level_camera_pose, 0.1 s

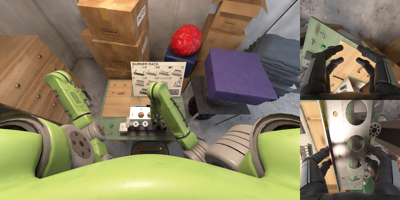R 34 610 231, 0 100 1, -1 1 -100, 83, tips 18 -51 147, 18 48 147, -18 48 147, -18 -51 147. L -426 624 303, 0 100 0, -50 0 87, 34, tips 19 25 147, 18 -25 146, -18 -25 146, -18 25 146. Base. Head 0 62. Camera 790, 0 88 47, 100 0 0
R508653308500600501499501400083t500500500i500500500m500500500r500500500 L393656326500600500450500587034t500500500i500500500m500500500r500500500 B500500500 E500500

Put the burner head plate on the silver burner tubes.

R509652307500600500499500400068t500517500i500472497m500471496r500532496 L393656326500600501450500587033i500501500r500499500
